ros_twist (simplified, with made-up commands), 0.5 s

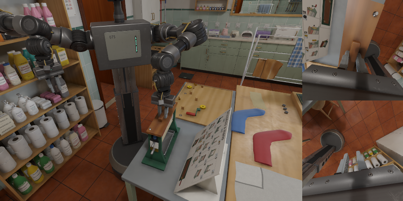R 349 -391 1230, 0 0 -100, 48 -88 0, 24. L 548 109 1085, 0 0 -100, -64 -77 0, 21. Base. Camera 1166 -127 1614, -80 23 -55, 29 96 -3

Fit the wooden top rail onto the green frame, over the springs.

right_twist: {linear: {x: 0.000, y: 0.000, z: 0.000}, angular: {x: 0.00, y: 0.00, z: 0.00}}
right_gripper: {position: 0.024}
left_twist: {linear: {x: -0.001, y: -0.001, z: -0.012}, angular: {x: 0.00, y: 0.00, z: 0.00}}
left_gripper: {position: 0.000}
cmd_vel: {linear: {x: 0.000, y: 0.000}, angular: {z: 0.000}}
